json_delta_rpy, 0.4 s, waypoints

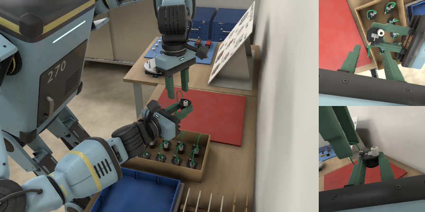R 505 -21 183, 50 87 0, 87 -50 2, 25. L 480 -3 224, 9 -5 -99, -53 -85 0, 45. Base. Camera 644 -654 667, -26 76 -60, 95 30 -4

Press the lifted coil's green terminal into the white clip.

{"right": {"grip": 0.00}, "left": {"position": {"x": -22.8, "y": 20.0, "z": -40.1}, "rotation": {"roll": -5.4, "pitch": -9.2, "yaw": -4.7}, "grip": 0.24}}
